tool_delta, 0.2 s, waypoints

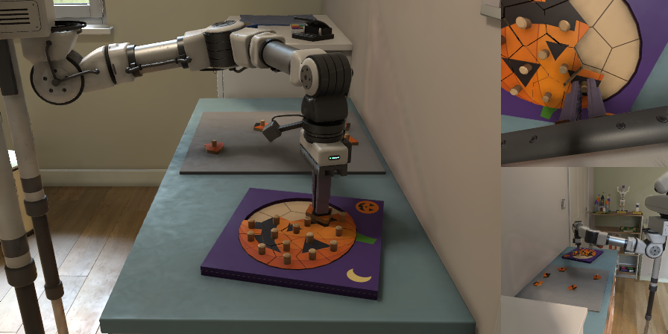R 115 405 808, 0 100 0, -19 0 98, 10. Base. Camera 1229, 0 38 92, 100 1 0

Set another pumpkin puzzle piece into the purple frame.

R500500506500500500490 B500500500
